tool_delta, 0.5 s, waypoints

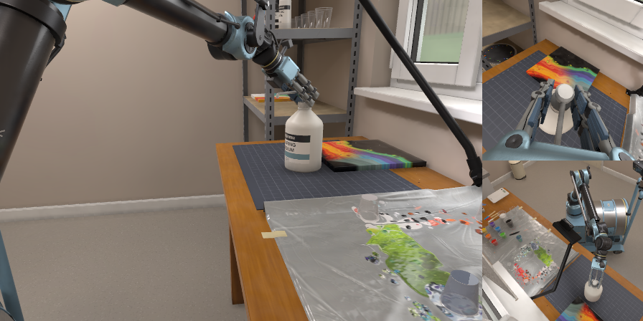R 191 120 1023, 64 64 43, 56 0 -83, 40. Camera 353, -1 30 95, 100 2 0

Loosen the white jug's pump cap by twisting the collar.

R497501506549499459490
